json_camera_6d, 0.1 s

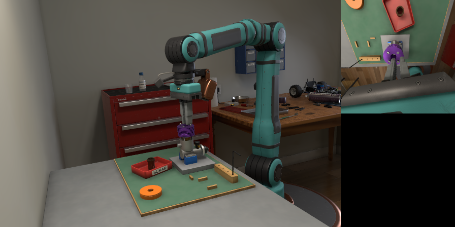R 53 22 930, 8 98 20, -51 -13 85, 11. Camera 372, -8 -98 -20
{"arm": {"position": [0.053, 0.022, 0.930], "rotation": [-0.854, 0.172, -0.491, -0.513, -0.129, 0.848], "gripper": 0.011}}

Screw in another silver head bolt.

{"arm": {"position": [0.054, 0.023, 0.930], "rotation": [-0.855, 0.164, -0.492, -0.513, -0.129, 0.848], "gripper": 0.000}}
